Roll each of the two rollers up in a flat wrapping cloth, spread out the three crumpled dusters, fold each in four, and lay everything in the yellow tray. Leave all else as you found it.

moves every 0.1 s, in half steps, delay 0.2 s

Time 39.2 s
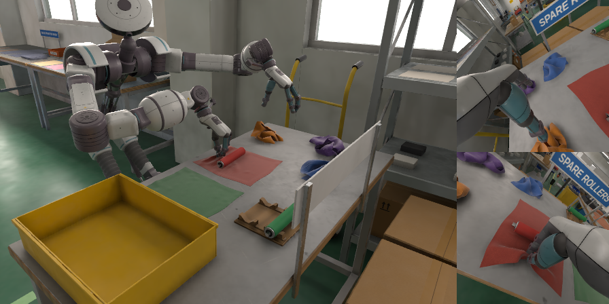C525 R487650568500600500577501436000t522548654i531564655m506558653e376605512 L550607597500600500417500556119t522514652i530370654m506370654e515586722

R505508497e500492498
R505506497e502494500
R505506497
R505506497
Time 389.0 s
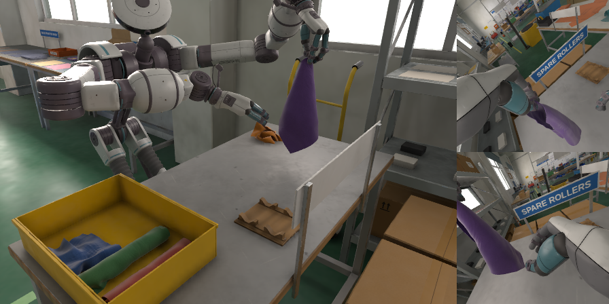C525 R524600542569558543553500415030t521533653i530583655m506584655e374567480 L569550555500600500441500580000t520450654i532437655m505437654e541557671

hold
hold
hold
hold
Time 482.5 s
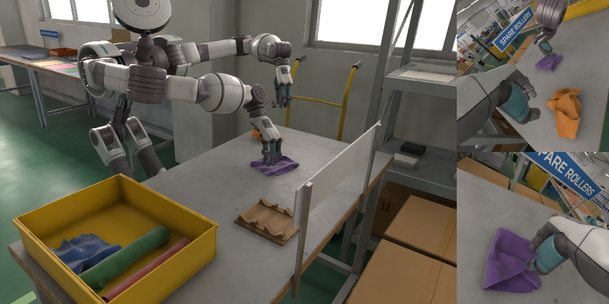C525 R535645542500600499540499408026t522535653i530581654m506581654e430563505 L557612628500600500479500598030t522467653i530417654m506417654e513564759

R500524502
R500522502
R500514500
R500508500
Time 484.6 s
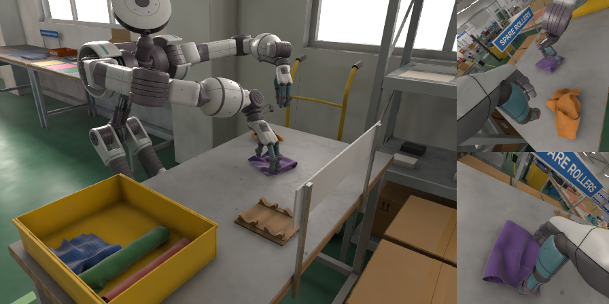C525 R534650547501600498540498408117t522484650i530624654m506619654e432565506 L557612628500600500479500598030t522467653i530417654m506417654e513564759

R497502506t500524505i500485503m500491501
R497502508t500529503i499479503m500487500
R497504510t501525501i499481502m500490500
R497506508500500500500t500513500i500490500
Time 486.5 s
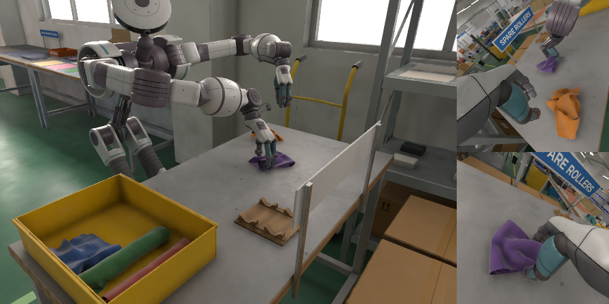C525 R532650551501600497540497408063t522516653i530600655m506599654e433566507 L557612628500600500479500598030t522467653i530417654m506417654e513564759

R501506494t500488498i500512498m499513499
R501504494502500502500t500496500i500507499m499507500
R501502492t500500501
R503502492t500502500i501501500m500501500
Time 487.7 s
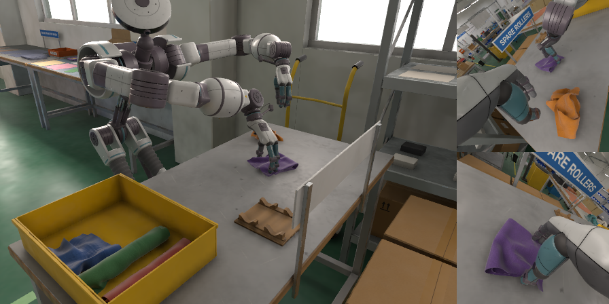C525 R533650547501600499540499408096t521503655i530618656m506621655e432566506 L557612628500600500479500598030t522467653i530417654m506417654e513564759

Rt500496499m500501500
Rt500496499i500501500m500501500
Rt500497499i500501499
Rt500497499
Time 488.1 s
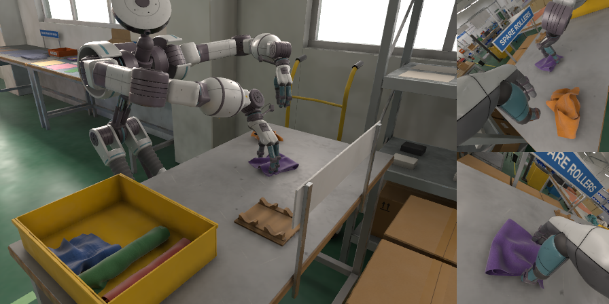C525 R534650546501600499540499408092t522505655i529616656m506619655e432566506 L557612628500600500479500598030t522467653i530417654m506417654e513564759

hold
R500496500t500499500m500500499
R500490500
R500480500
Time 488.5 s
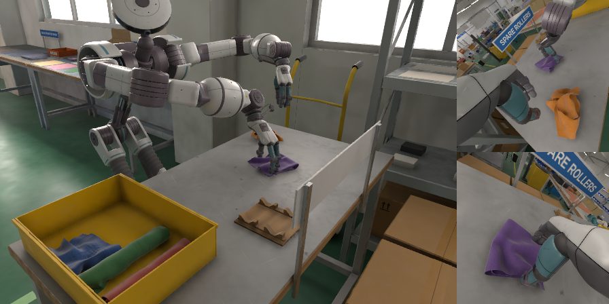C525 R534650546500600499540499408097t521501654i529617655m506619655e432566506 L557612628500600500479500598030t522467653i530417654m506417654e513564759

R500470500502500500500
R500464500
R500466500t500495500i500504500m500502501e500478502
R500480500i500505500
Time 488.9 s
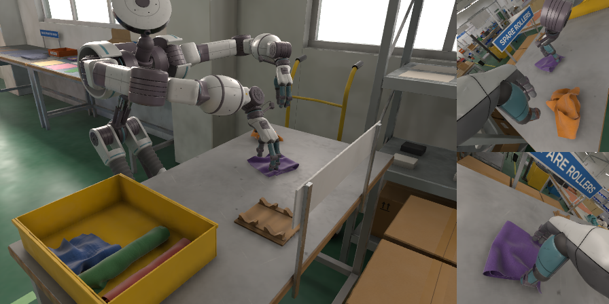C525 R534647546500600499540499408098t521500654i529617655m506619654e431564506 L557612628500600500479500598030t522467653i530417654m506417654e513564759

Rt500496500
hold
R500500498
hold
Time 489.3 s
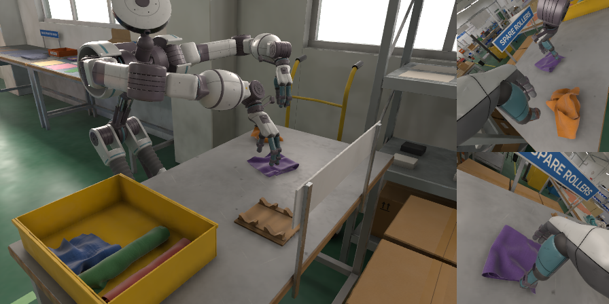C525 R534642547500600500540500408106t521495654i530622655m506621655e431561506 L557612628500600500479500598030t522467653i530417654m506417654e513564759

hold
R504488501500486500500t500502500i500497500m500497500
R506478499500474500500t500506500i500493500m500494500
R506470497500468500500t500508500i500491500m500491500
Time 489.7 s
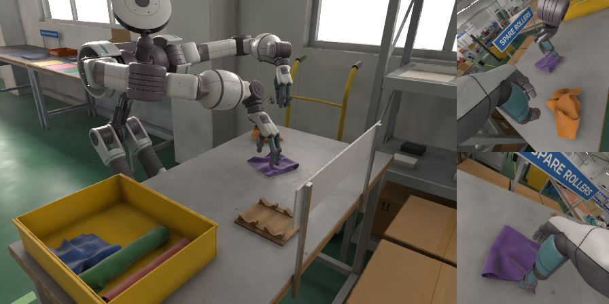C525 R534642546500600500541500409106t521495654i530622655m506621655e431561505 L557612628500600500479500598030t522467653i530417654m506417654e513564759

R505472497500466500500t500510500i500490500m500490500
R505472497500466500500t500509500i500490500m500489500e470482482
R506472497502468500500t500509500i500490500m500489500e472480484
R508472499502468500500t500509500i500490500m500489500e472484484
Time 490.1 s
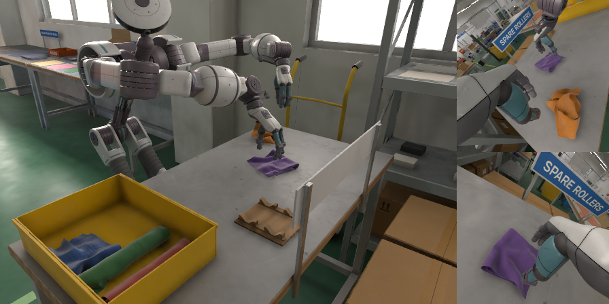C525 R535636546500600499561500421084t521505654i529610655m506610655e426558502 L557612628500600500479500598030t522467653i530417654m506417654e513564759

R506474499502466500500t500508500i500490500m500490500e472488484
R504482501502466500500t500508500i500489500m500489500
R506482501500468498500t500509500i500494500m500494500
R506488503500468498500t500509500i500495500m500494500
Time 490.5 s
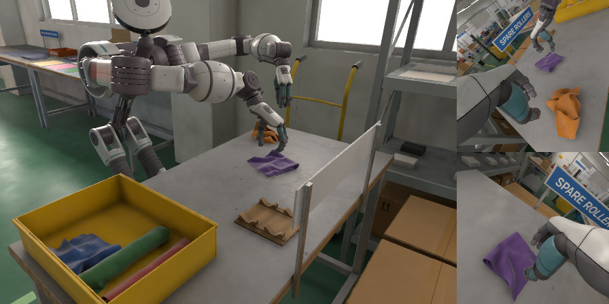C525 R536630546499600500578500438060t521516654i529597655m506596655e421555499 L557612628500600500479500598030t522467653i530417654m506417654e513564759

R508490503502468500500t500499500i500498500m500499500
R506490501502468500500t500505499i500492499m500495499e481498489
R506490501502466500500t500502500i500498500m500499500e481496489
R506490503500466498500t500505500m500499500
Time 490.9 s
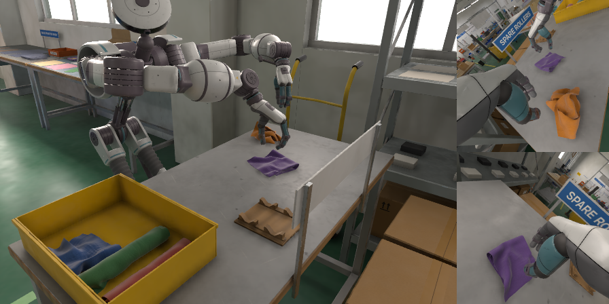C525 R538628546499600500591500458048t521522654i529590655m506590655e416555496 L557612628500600500479500598030t522467653i530417654m506417654e513564759

R506488503500468498500t501508498i500496499m500498499
R506490503502468500500t500502500i501500500m500501500
R508490501502466500500m500501500
R508490501502466500500e491502495
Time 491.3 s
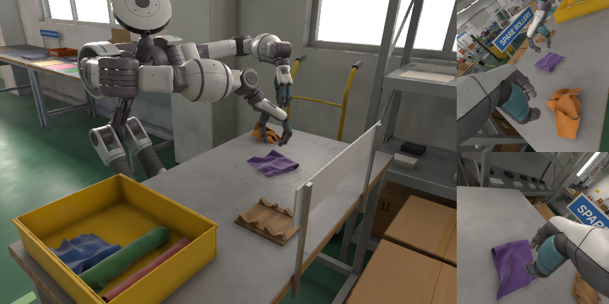C525 R539625547500600499598500481036t522530653i529585654m506587654e413555495 L557612628500600500479500598030t522467653i530417654m506417654e513564759

R506490503502468500500
R506488503500468500500
R506490503500468500500
R506492501502472500500
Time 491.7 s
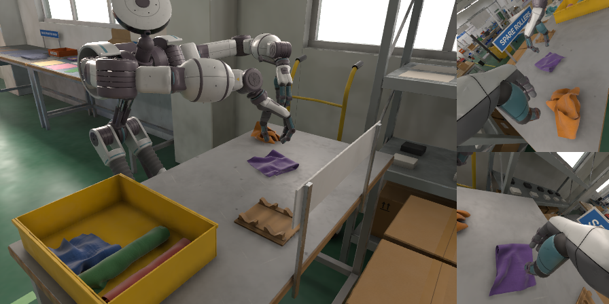C525 R540623547500600500600500505040t521527654i530587655m506588654e412556494 L557612628500600500479500598030t522467653i530417654m506417654e513564759

R504494503502476500500
R504494501500482500500e500502500
R502496500500488500500
R502498500500494500500
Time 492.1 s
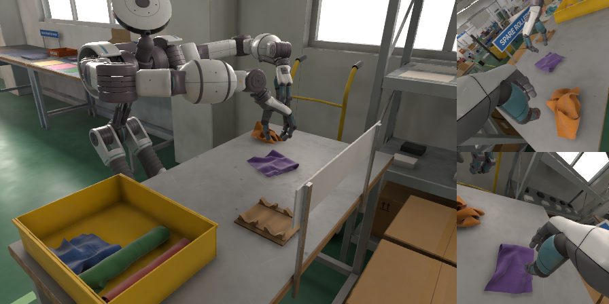C525 R541621548500600500597500525040t521527654i530587655m506588654e412559493 L557612628500600500479500598030t522467653i530417654m506417654e513564759

hold
R500500500
hold
R500502500t500503500i500498500m500498500
R507508505500494500500t500506500i500495500m500495500
R516518512500488500500t500506500
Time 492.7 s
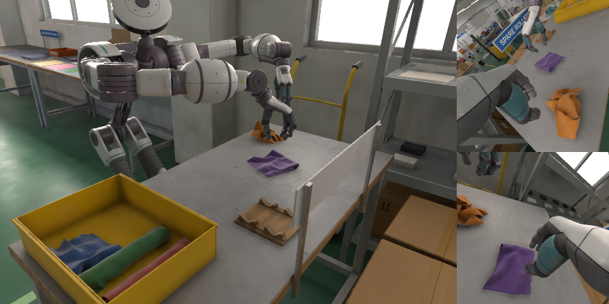C525 R542621548500600500596500529040t521527654i530587655m506588654e412559494 L557612628500600500479500598030t522467653i530417654m506417654e513564759

R526528518500484500500i500496500m500495500
R533534523500480500500t500506498i499496499m500498499
R539538526500474500500t500501500i500499500m500499500
R541544528502472500500e551540529
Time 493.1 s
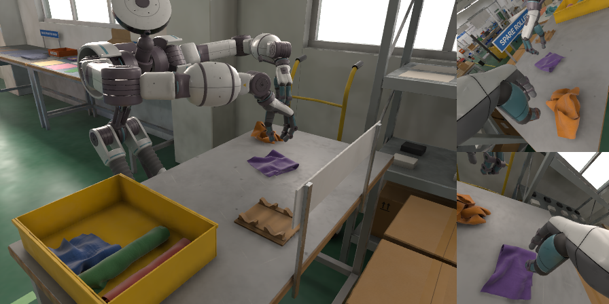C525 R544624550500600500594500535029t522534654i530582655m506583654e416562495 L557612628500600500479500598030t522467653i530417654m506417654e513564759

R537548525500476500500
R531550522500480500500m500499500
R520552515500484500500
R513544508
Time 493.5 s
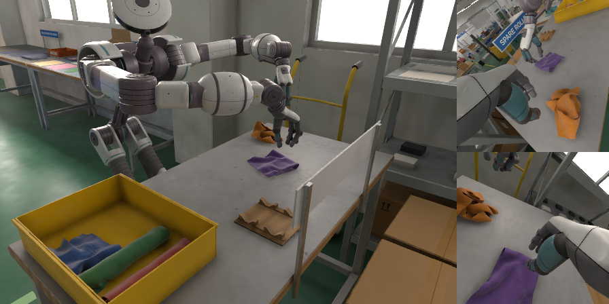C525 R552632555499600500586500550027t522535653i530581655m506582654e425570501 L557612628500600500479500598030t522467653i530417654m506417654e513564759

R506534503500496498500
R502524502
R500510500
R500502500
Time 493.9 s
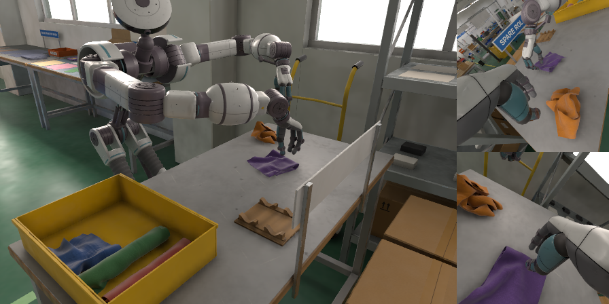C525 R556642558499600500582501558026t522534654i530581655m506581654e429578504 L557612628500600500479500598030t522467653i530417654m506417654e513564759

hold
hold
R500506500
R500512500498500502500
R500520500497500504500e507498505
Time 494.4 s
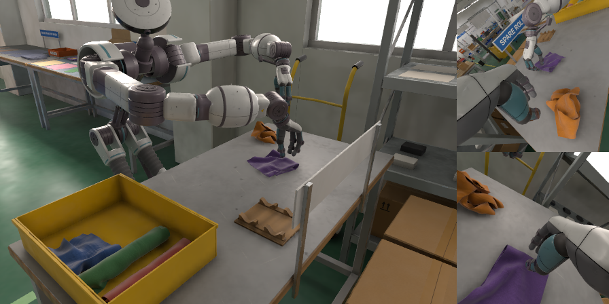C525 R556644558500600500581500559026t522534654i530581655m506581654e429579504 L557612628500600500479500598030t522467653i530417654m506417654e513564759

R500522502497500504500
R500524500497502504500
R502520500
R500516498498500502500 L500500500
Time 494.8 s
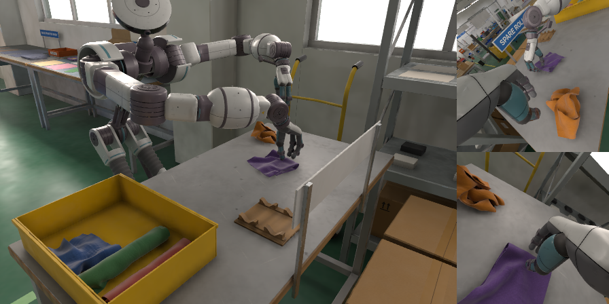C525 R556647558498600499581502559026t522534654i530581655m506581654e430579505 L557612628500600500479500598030t522467653i530417654m506417654e513564759

R500510500
R500508500500500502500
Ri499500500
hold
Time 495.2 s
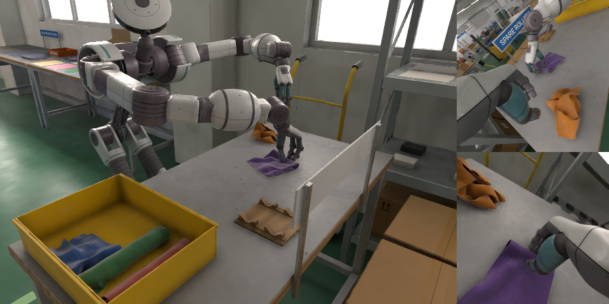C525 R556650558497600497581504558026t522535654i530581655m506581654e431580506 L557612628500600500479500598030t522467653i530417654m506417654e513564759

Rt500500499
Rt500503499i500499500m500499500
Rt500505500i500496500m500496500
Rt500504500m500496500
Rt500504500i500496500m500495500
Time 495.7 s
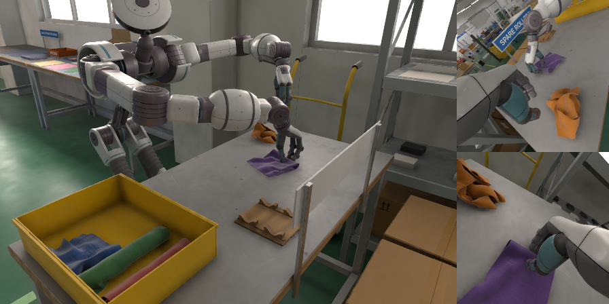C525 R556650558496600498581504558025t522535653i530581654m506581654e432580506 L557612628500600500479500598030t522467653i530417654m506417654e513564759

Rt500504500i500495500m500495500
Rm500495500
Rt500504500i500495500m500495500
Rt500504500i500495500m500495500
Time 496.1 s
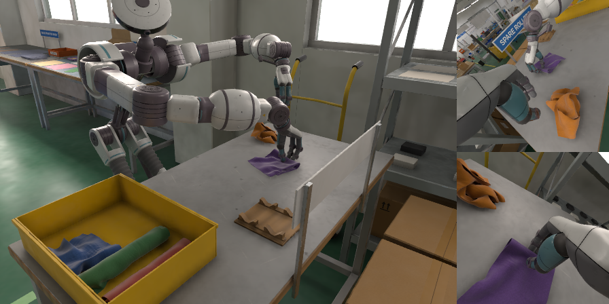C525 R556650558496600498581504558014t522540653i530576655m506574654e432580506 L557612628500600500479500598030t522467653i530417654m506417654e513564759

Rt500505500i500495500m500495500
Rt500505500i500494500m500495500
Rt500507500i500494500m500495500
Rt500505499i500493499m500494499
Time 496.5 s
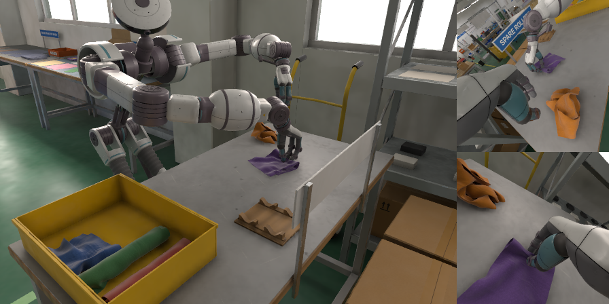C525 R556650558496600498581504558007t522543654i530571655m506569655e432580506 L557612628500600500479500598030t522467653i530417654m506417654e513564759

R498508498t500502499i500491499m500494500
Rt501509498i500494498m500498499
Rt502520494i499488495m500496497
Rt503531489i499482492m501493495
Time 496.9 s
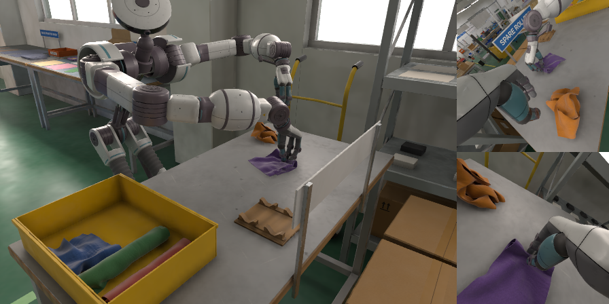C525 R556650558496600498581504558002t521543654i530566656m506564655e432580506 L557612628500600500479500598030t522467653i530417654m506417654e513564759

Rt504533487i499480491m501490495
hold
hold
hold
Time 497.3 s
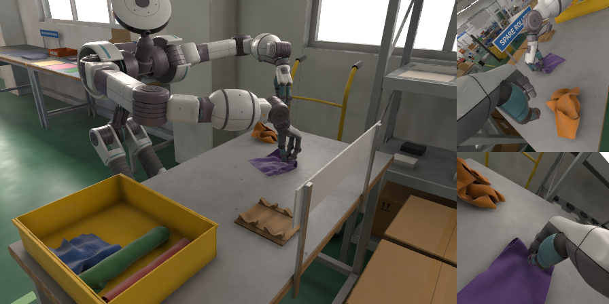C525 R556650558496600498581505558000t520546654i528566655m506566655e432580506 L557612628500600500479500598030t522467653i530417654m506417654e513564759

hold
hold
hold
hold
hold
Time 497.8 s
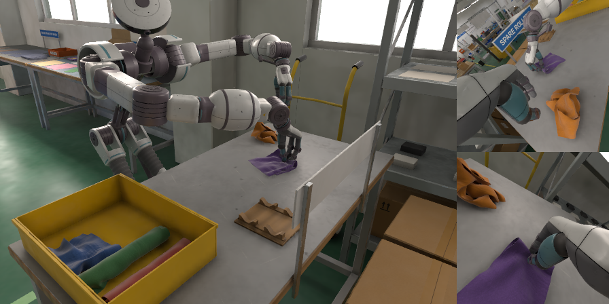C525 R556650558496600498581505558000t520546654i527566655m506566655e432580506 L557612628500600500479500598030t522467653i530417654m506417654e513564759

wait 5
R498500500500500498500
R498490498
R497478495503500496500
R495466495503500496500
R489462494503500496500e482480485
R487460494503500496500e482476485
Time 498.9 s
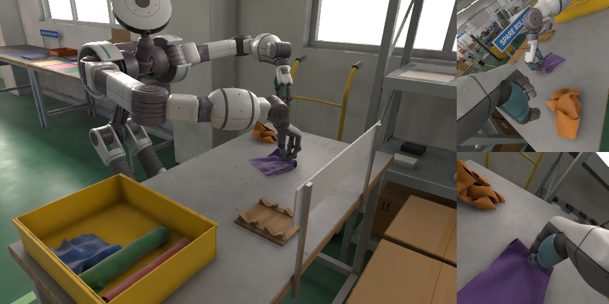C525 R555648558497600498581503558000t520546654i527566655m506566655e430580505 L557612628500600500479500598030t522467653i530417654m506417654e513564759

R487460490502502498500
R487460490
R487462492500502500500
R487460490500504500500
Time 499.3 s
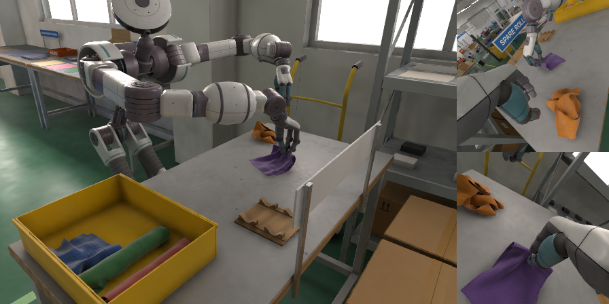C525 R553640556500600500582500558000t520546654i527566655m506566655e427575502 L557612628500600500479500598030t522467653i530417654m506417654e513564759

R487464490
R487470492
R491480495
R497486495e494486497
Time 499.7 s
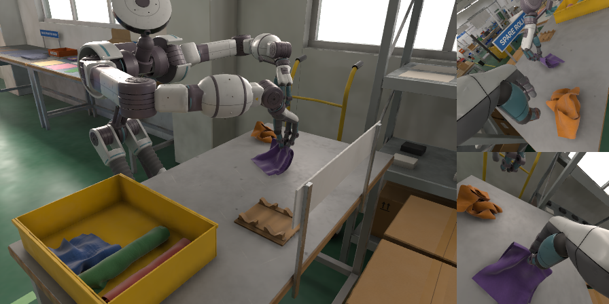C525 R550632554500600500583500556000t520546654i527566655m506566655e423572500 L557612628500600500479500598030t522467653i530417654m506417654e513564759

R498494498
R500498500500502500500
hold
R500500500
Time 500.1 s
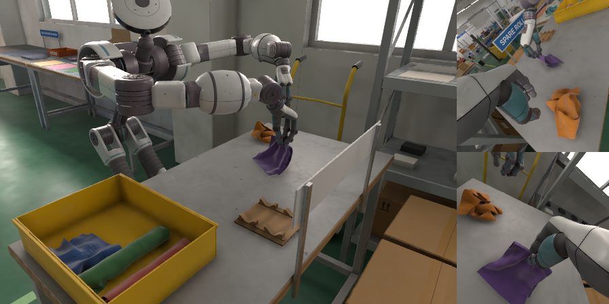C525 R549628553500600500583500556000t520546654i527566655m506566655e422569499 L557612628500600500479500598030t522467653i530417654m506417654e513564759

hold
hold
R496494497
R491486493
R486476488
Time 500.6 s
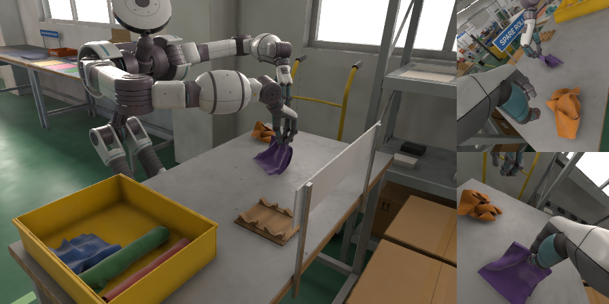C525 R549628553500600500583500555000t520546654i527566655m506566655e422569499 L557612628500600500479500598030t522467653i530417654m506417654e513564759

R482472487
R478468485
R476466483
R476464483e474482486
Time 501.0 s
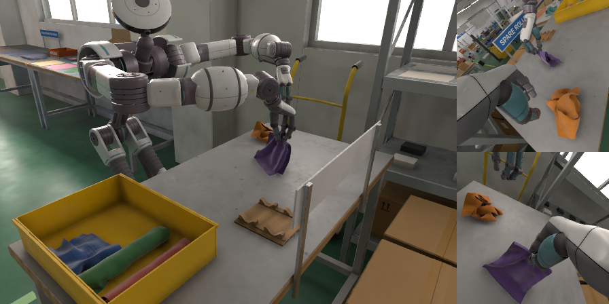C525 R546624551500600500583500555000t520546654i527566655m506566655e419567497 L557612628500600500479500598030t522467653i530417654m506417654e513564759

R476466483e477476489
R474468482
R474466480
R472470480502502502500
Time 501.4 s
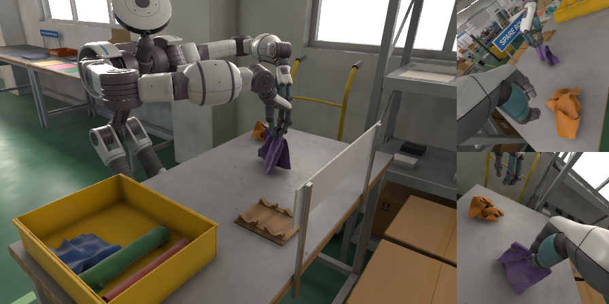C525 R541617547500600500583500555000t520546654i527566655m506566655e414564494 L557612628500600500479500598030t522467653i530417654m506417654e513564759

R472468480
R472470482500502500500
R472470480500504500500
R476472483
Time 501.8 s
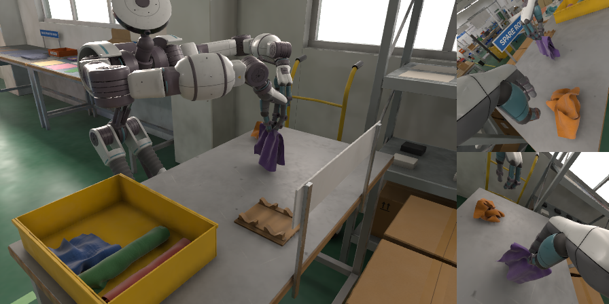C525 R535610543500600500584500554000t520546654i527566655m506566655e408561491 L557612628500600500479500598030t522467653i530417654m506417654e513564759

R480476485
R485484490e486484496
R491490493e486488496
R494494497 Le500496498
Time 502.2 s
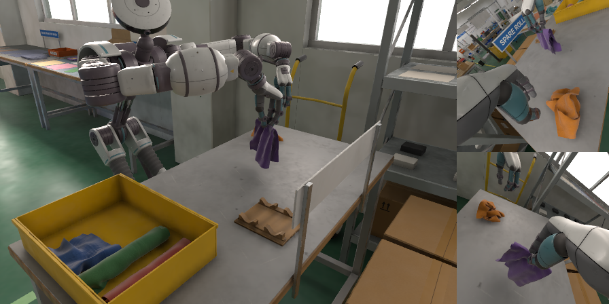C525 R530604539500600500585500553000t520546654i527566655m506566655e402559489 L557612628500600500479500598030t522467653i530417654m506417654e513564759

R498500498
hold
hold
hold
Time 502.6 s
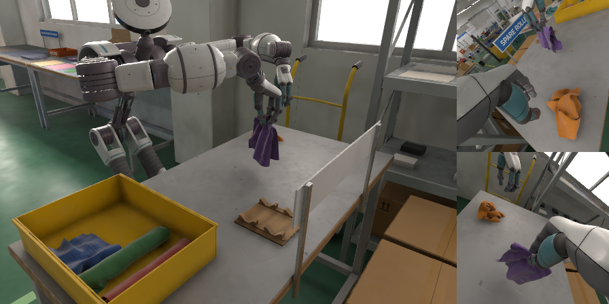C525 R529603538500600500585500553000t520546654i527566655m506566655e401556489 L557612628500600500479500598030t522467653i530417654m506417654e513563759

R500498500498502500500
hold
R500498500500500500500
R500500500
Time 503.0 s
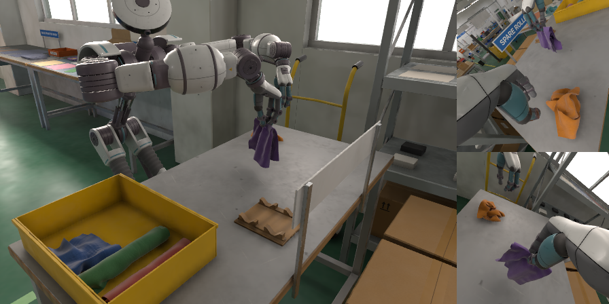C525 R529603538500600500585500552000t520546654i527566655m506566655e401557489 L557612628500600500479500598030t522467653i530417654m506417654e513563759

hold
hold
hold
hold
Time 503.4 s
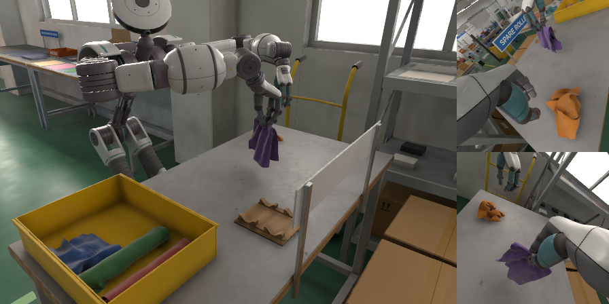C525 R529603538500600500585500553000t520546654i527566655m506566655e401556489 L557612628500600500479500598030t522467653i530417654m506417654e513563759

hold
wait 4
R494496497500494500500
R489492492500486500500
R484486486500478500500
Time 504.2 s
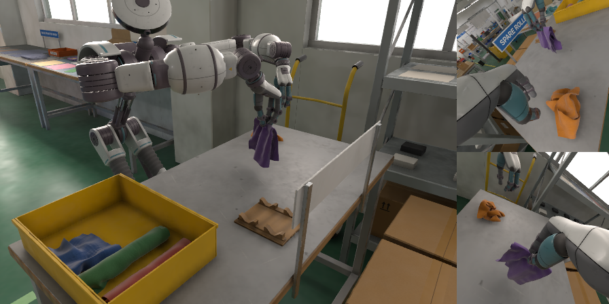C525 R529603538500600500585500553000t520546654i527566655m506566655e401557489 L557612628500600500479500598030t522467653i530417654m506417654e513563759

R480482481500474500500
R477480479500468500500
R474480480502466500500
R473478478502466502500
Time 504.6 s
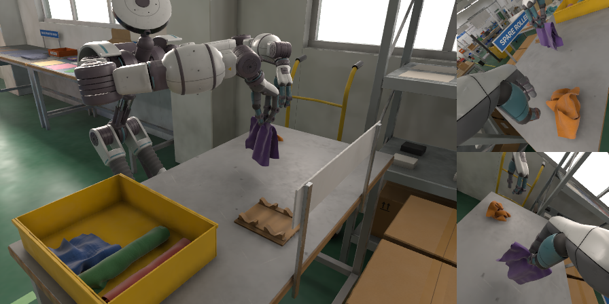C525 R526601536500600500577500564000t520546654i527566655m506566655e400559488 L557612628500600500479500598030t522467653i530417654m506417654e513563759

R475478478500466502500
R475478478500464502500
R475478478500464502500e509496505
R475478478500464502500e509494505 Le500500500
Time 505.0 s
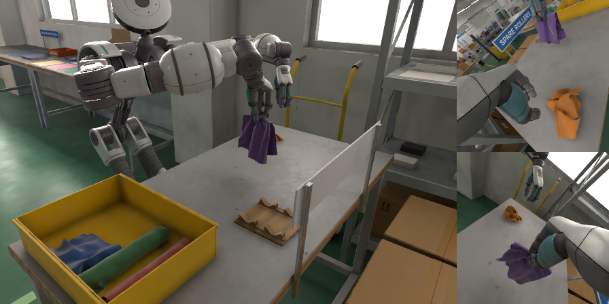C525 R521596531500600500559500581000t520546654i527566655m506566655e400561488 L557612628500600500479500598030t522467653i530417654m506417654e513563759

R473476478500464500500e512496504
R473484478500464502500e514500504 Le502510500
R475472476500466502500e515490508
R473470476500466502500e513486508 Le500490500
